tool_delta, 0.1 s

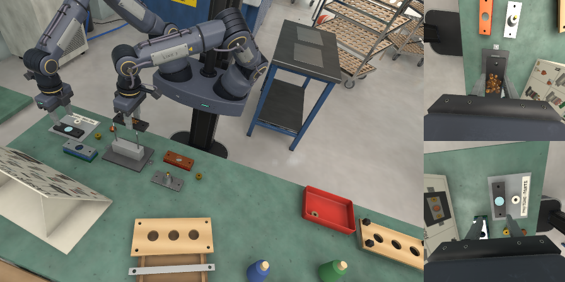R -450 669 666, 0 100 0, 31 0 95, 52. L -176 582 595, 0 100 0, -31 0 -95, 38. Base. Camera 1576, 11 73 68, 99 -16 0

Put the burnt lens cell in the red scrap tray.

R523516517500500500500 L554496496500500500463
